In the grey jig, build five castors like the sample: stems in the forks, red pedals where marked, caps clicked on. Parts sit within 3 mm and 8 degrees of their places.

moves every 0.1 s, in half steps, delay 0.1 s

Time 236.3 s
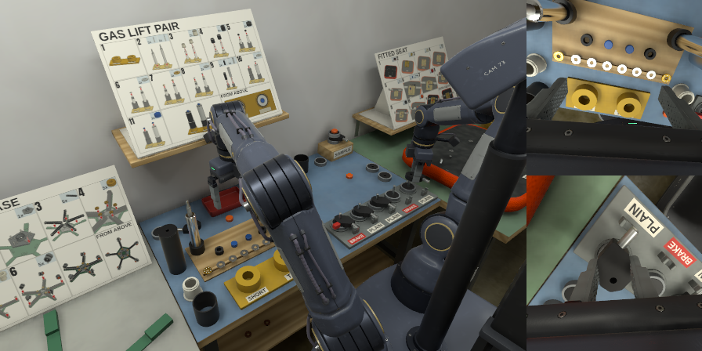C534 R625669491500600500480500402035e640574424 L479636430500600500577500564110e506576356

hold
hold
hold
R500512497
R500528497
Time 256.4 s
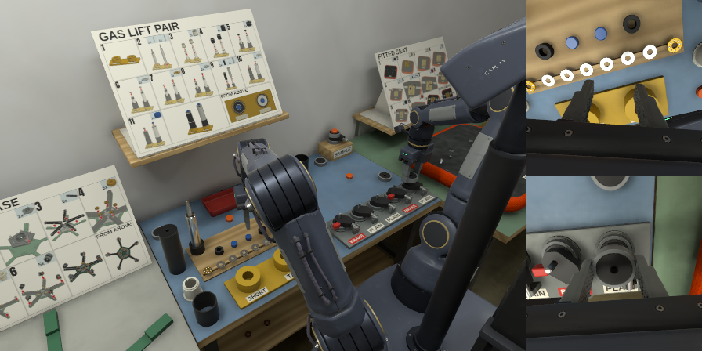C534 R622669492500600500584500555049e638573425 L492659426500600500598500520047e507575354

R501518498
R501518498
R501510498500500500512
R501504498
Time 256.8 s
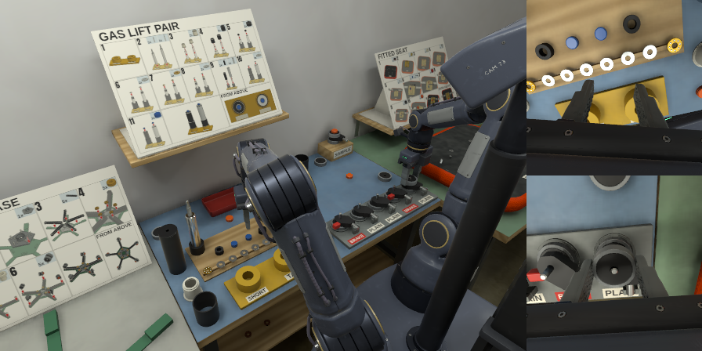C534 R622673492500600500584500555049e637573427 L492659426500600500598500520047e507575354

hold
hold
R500494497
R500478497
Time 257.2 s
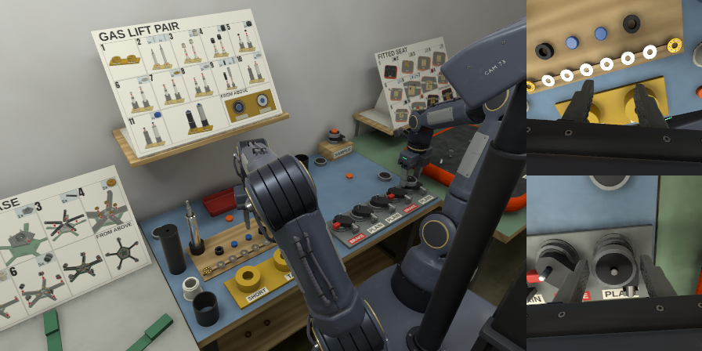C534 R622673492500600500584500555061e637573427 L492659426500600500598500520047e507575354

R500462500
R499454502
R495458504500500500503
R489480515
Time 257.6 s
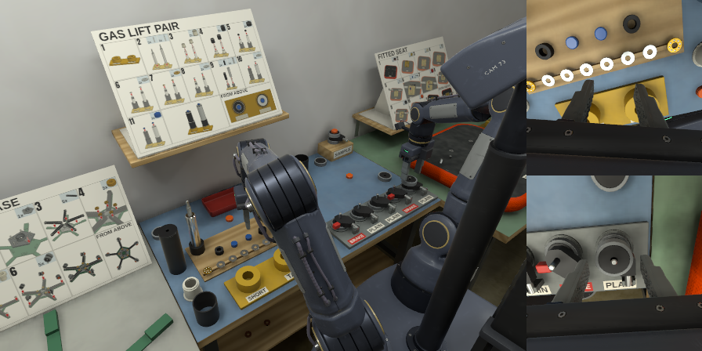C534 R621664493500600500584500555061e639573424 L492659426500600500598500520047e507575354

R482504529500500500504
R470528548
R462540564
R458548568
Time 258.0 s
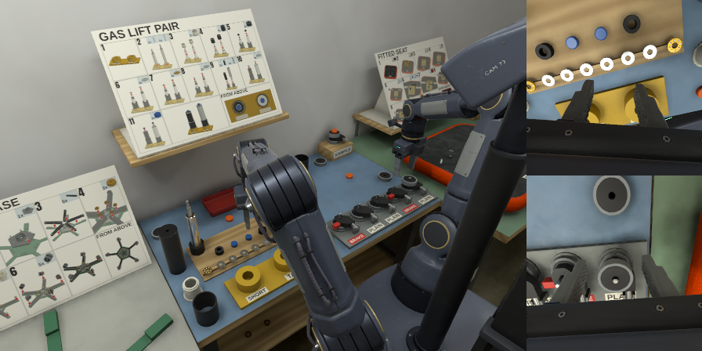C534 R616669503500600499584500555065e632575435 L492659426500600500598500520047e507575354

R460546565
R469536549
R479524532
R489510515
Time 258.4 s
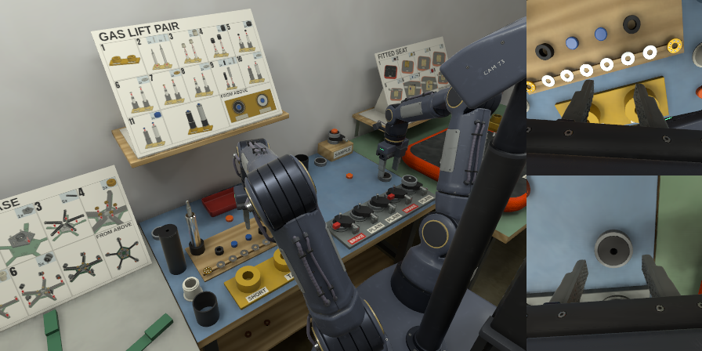C534 R609677514500600499584500555065e625579449 L492659426500600500598500520047e507575354

hold
hold
hold
hold
R501510498
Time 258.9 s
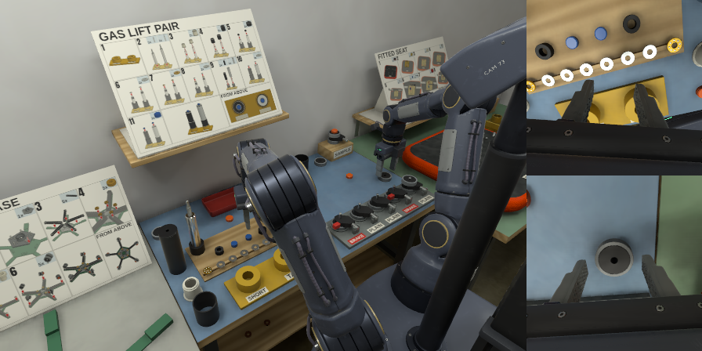C534 R608678515500600500584500555065e624579449 L492659426500600500598500520047e507575354

R501522498
R501526498
R501520498
R500514497
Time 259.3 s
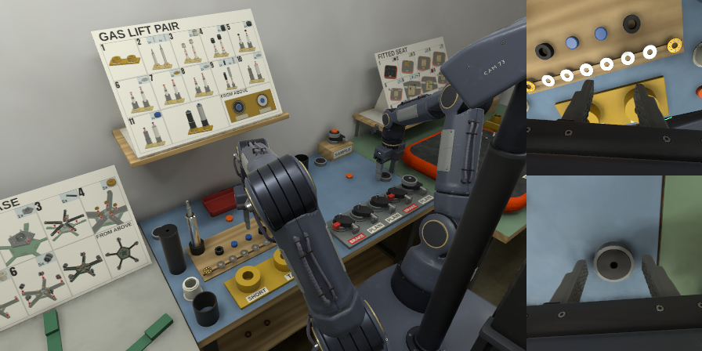C534 R609682515500600500584500555065e623580451 L492659426500600500598500520047e507575354

R500506497
hold
hold
R501498498502500501475
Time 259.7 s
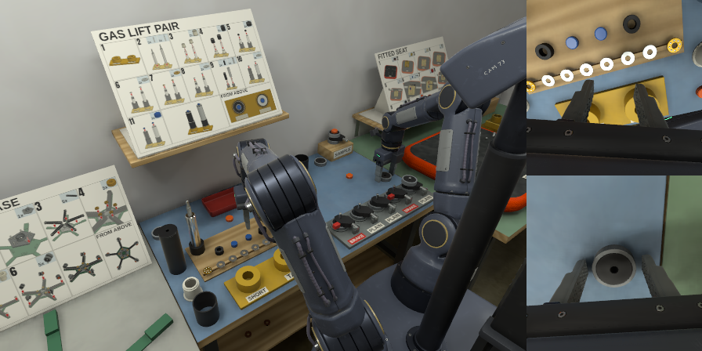C534 R609684515500600500584500555065e623580452 L492659426500600500598500520047e507575354

hold
R500498497500500500500
hold
hold
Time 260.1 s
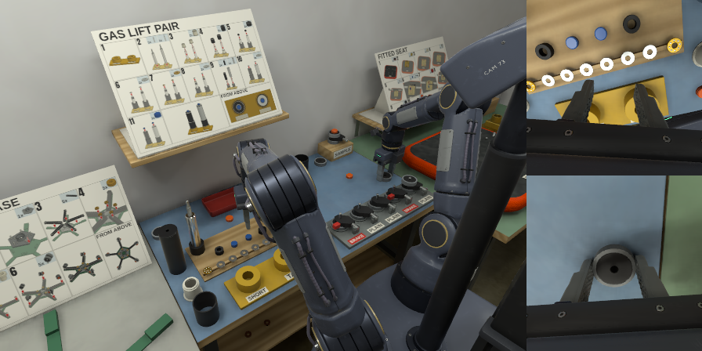C534 R608684515500600500584500555049e623580452 L492659426500600500598500520047e507575354

hold
R501496498
R500480497
R499460492
R496446468
R496438440
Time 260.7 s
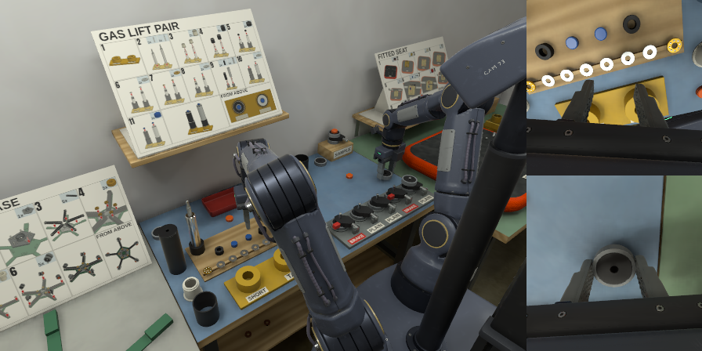C534 R608678513500600500584500555049e626578447 L492659426500600500598500520047e507575354

R494442417
R492448405
R491456400
R492466405
